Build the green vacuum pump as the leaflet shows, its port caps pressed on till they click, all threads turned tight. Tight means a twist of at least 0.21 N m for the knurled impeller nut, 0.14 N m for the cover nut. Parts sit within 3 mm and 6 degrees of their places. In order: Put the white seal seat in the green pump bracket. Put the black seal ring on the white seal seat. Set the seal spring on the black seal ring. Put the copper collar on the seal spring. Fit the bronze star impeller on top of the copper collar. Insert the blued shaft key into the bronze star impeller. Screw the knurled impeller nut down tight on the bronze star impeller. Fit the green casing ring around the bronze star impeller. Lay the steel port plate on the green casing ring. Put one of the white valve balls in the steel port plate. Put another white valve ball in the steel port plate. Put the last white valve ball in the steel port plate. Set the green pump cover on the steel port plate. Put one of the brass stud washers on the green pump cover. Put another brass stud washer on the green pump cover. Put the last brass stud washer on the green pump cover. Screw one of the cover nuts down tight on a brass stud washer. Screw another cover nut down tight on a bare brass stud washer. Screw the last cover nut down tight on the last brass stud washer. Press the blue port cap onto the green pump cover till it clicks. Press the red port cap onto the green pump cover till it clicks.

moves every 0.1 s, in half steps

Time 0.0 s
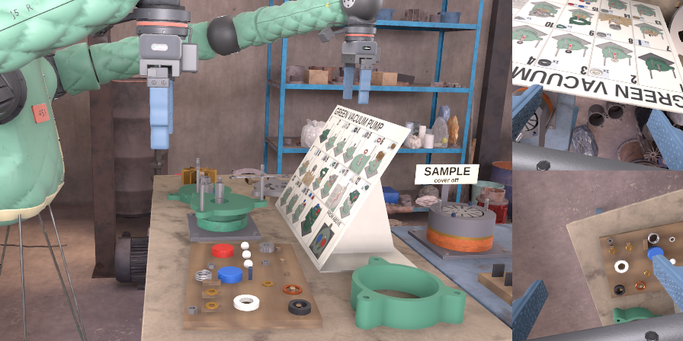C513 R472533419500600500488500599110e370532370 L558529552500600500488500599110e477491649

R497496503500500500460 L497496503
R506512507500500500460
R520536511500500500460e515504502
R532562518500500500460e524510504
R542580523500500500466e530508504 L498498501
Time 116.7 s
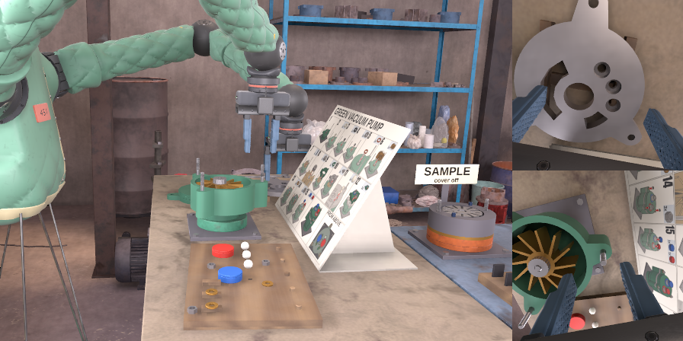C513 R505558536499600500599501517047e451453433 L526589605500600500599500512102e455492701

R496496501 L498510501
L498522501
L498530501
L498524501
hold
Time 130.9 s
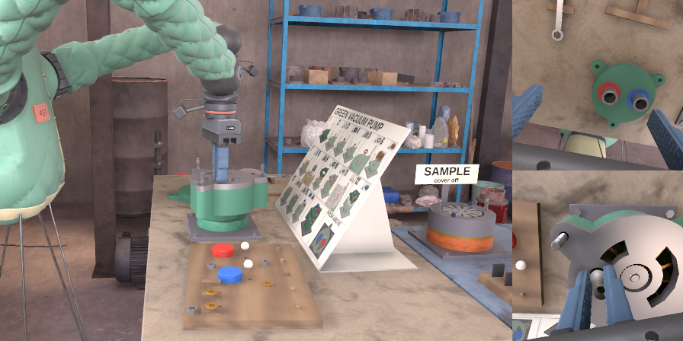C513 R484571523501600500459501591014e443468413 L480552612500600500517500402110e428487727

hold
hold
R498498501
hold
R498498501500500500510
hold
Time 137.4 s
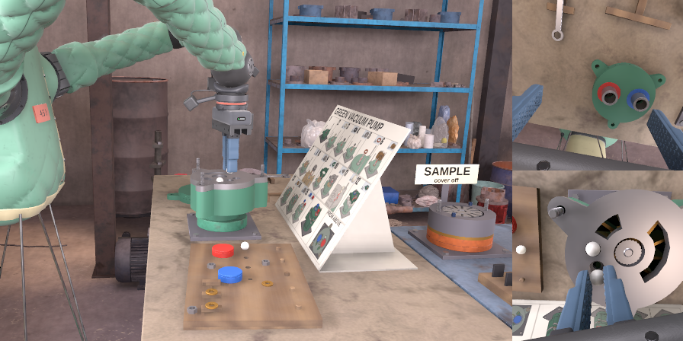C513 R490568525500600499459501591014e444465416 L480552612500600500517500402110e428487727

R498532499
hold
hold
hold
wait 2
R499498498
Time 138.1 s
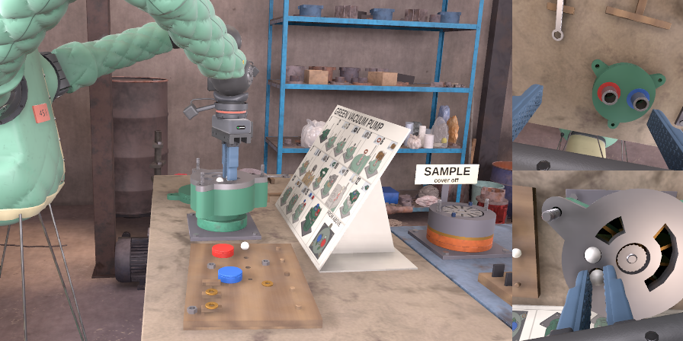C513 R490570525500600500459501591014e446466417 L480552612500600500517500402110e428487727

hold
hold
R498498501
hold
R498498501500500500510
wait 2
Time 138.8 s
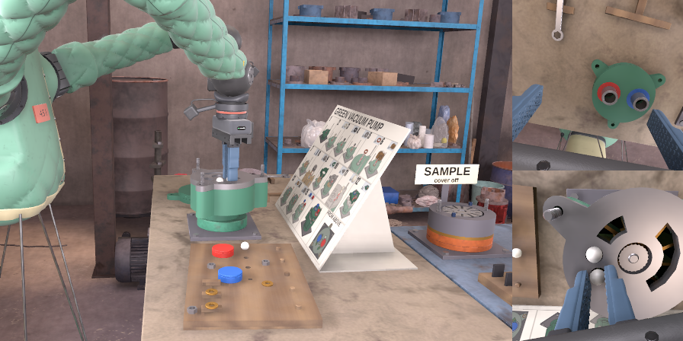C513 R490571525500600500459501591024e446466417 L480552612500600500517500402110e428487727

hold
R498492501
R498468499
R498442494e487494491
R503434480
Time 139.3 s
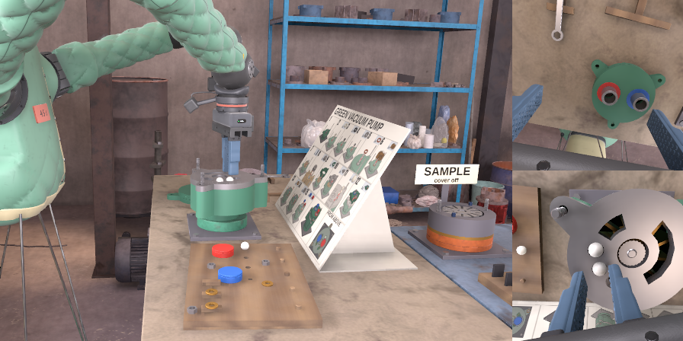C513 R490565524500600500459501591024e443465415 L481553612500600500517500402110e428487727

R509444460500498500504
R517466430
R525486407500496500500
R528496394500496500500e453554437
R526500397500496500500e456556442
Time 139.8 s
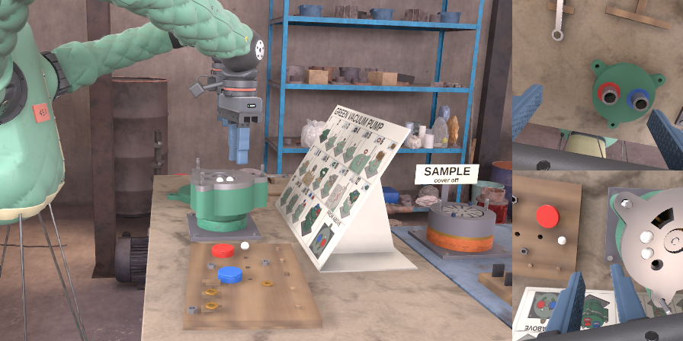C513 R495558506500600500457500590028e430472401 L480552612500600500517500402110e428487727

R523512414500496500500e469548459
R516526439e487538477
R509548466
R502562487
R499570496
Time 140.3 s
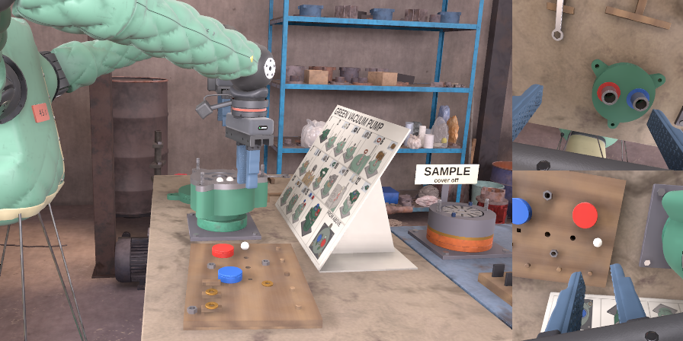C513 R499567492500600500455500589028e425482393 L480552612500600500517500402110e428487727

R498570501
R498570501e532520511
R496570501e535522515
R496562501e531518512
R497548503e529514514
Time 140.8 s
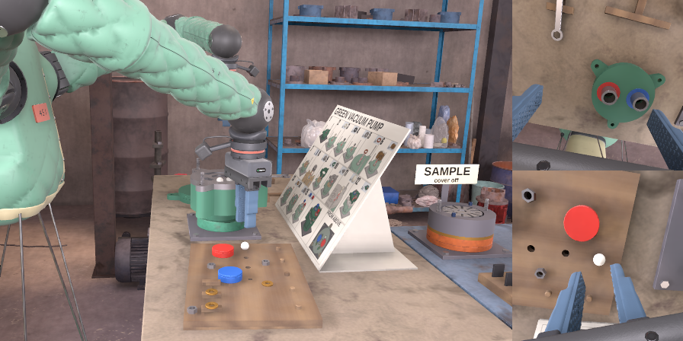C513 R499586491500600500455500589028e430487395 L480552612500600500517500402110e428487727

R499526502
hold
hold
hold
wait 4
R497510503
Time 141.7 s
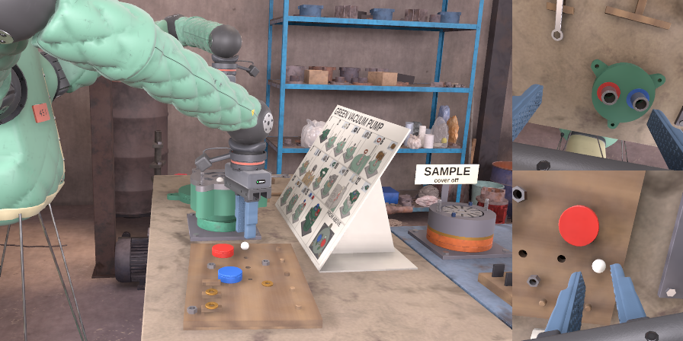C513 R499590491500600500455500589028e431488395 L480552612500600500517500402110e428487727

R495522506498498501500
R497528503
R499526502
R498514501
R496502501500500500483
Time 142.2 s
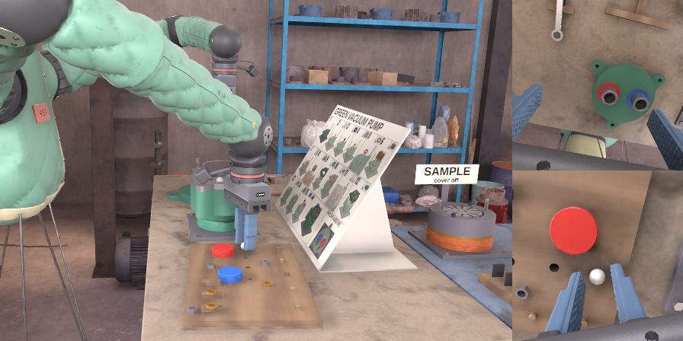C513 R499596492500600499454500589028e434488397 L481553612500600500517500402110e428487727

hold
hold
hold
hold
R498496501499500498495
R498492501
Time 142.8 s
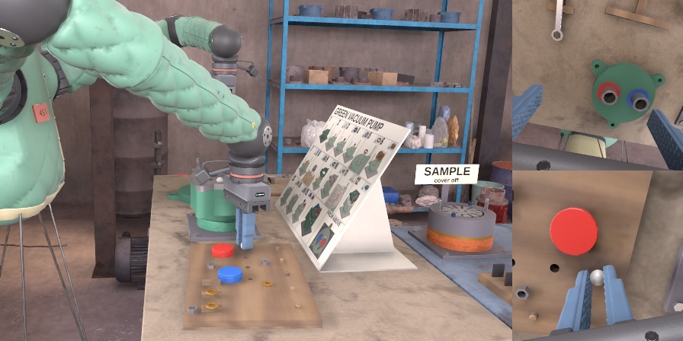C513 R499596492500600499454501589014e434488397 L480552612500600500517500402110e428487727

R498468501
R499440502
R497412505e485480498
R496396507e483476499
R495392512e486470502
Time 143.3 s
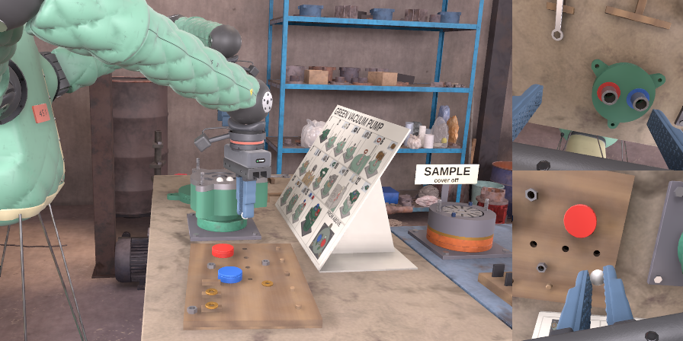C513 R499578493501600500455501589014e429485395 L480552612500600500517500402110e428488727

R495392520501502502500e495462512
R493406535e509458523
R490420553
R486444575500502500500
R483464594500504500500
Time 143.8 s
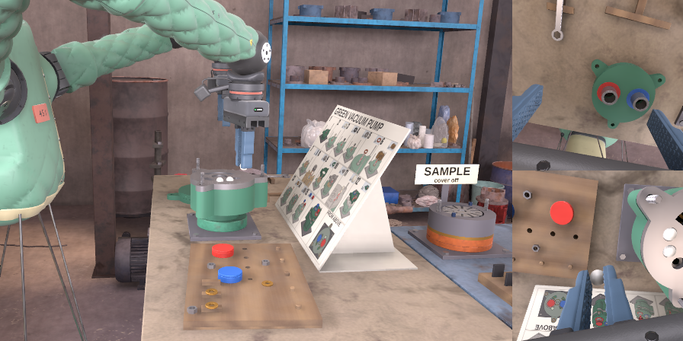C513 R497558505500600500456500590014e430473400 L480552612500600500517500402110e428488727

R482482605500504500500e570448578
R482492605500504500500e571458580
R482506590502504499500e565472575
R486518573502504499500e556482563
R490536546e549500546
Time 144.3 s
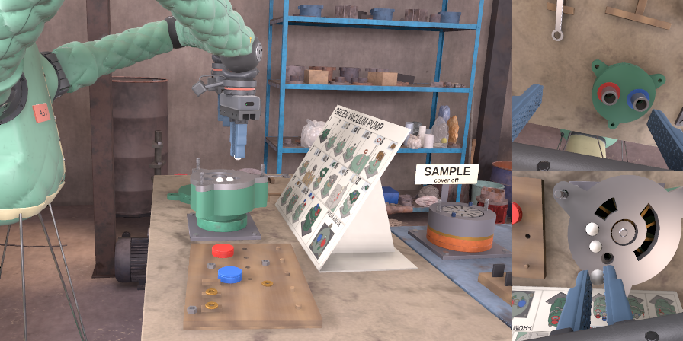C513 R493560528500600499459500591014e444462417 L480553612500600500517500402110e429487727

R495550524e543514533
R496554507e535520519
R496546501e529520514
R498528501e522516510
hold
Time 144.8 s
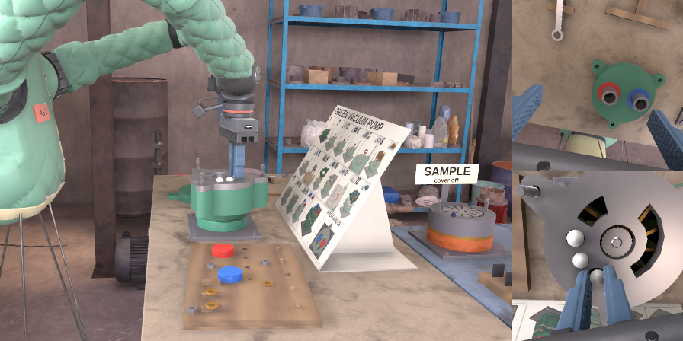C513 R493571530500600500459500591014e450465422 L480553612500600500517500402110e428487727

hold
hold
R498498499500500500510
R498498499
hold
hold
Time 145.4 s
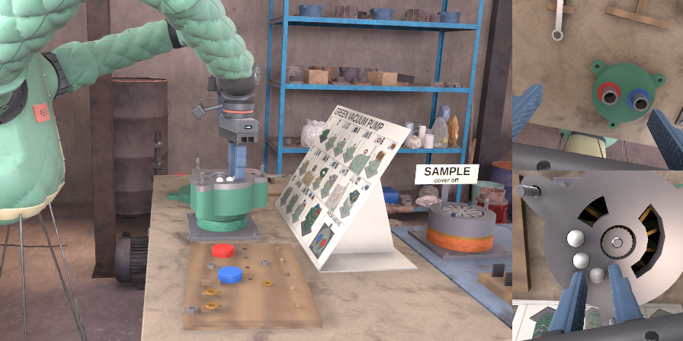C513 R493571530500600500459500591024e450465422 L480552612500600500517500402110e428487727

R498492501 L498500499
R498468499 L490516488
R496444495 L484536473
R494434481 L478556459
R493444460500500500508 L473566450
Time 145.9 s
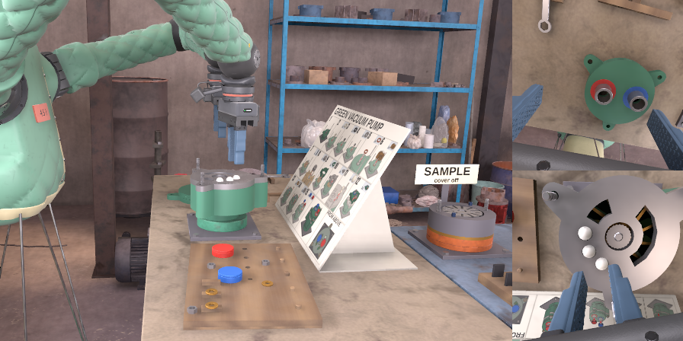C513 R492561527500600500459500591024e445462419 L477561606500600500517500402110e433489724

R490464430e454524442 L470574446e552526458
R486484408500498500500e443544425 L472574446e554526455
R484496392e434556415 L472572448e551530454
R483500390e429560420 L475566455500498500500
R483500390498498501500e428566423 L481554470
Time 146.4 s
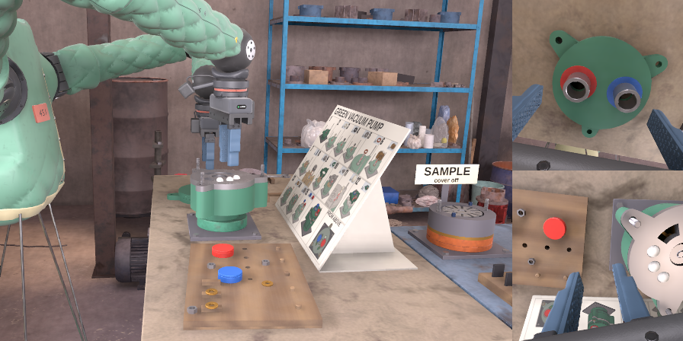C513 R490558502500600501458499591032e427473399 L471580593500600500518500402110e445495714

R482504395e430572431 L490540486500500500500
R482506393e424580430 L494522495
R482510393e423588437
R483514390498498499500e423596443
R484516392e428600454
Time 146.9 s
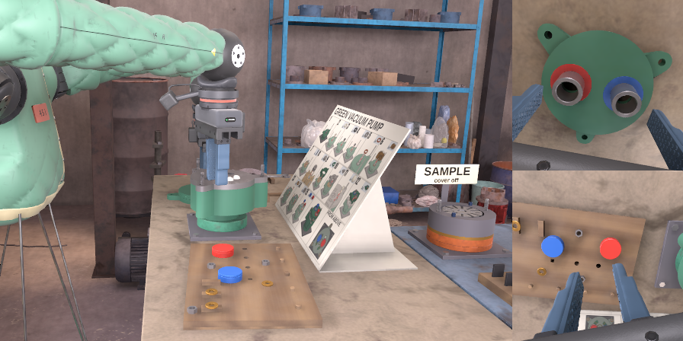C513 R486561474500600500457500590032e405496380 L470584592500600500518500402110e448498712

R484518392498498501500e428608458
R485518392
R484520394
R484520392
R484520392498498501500
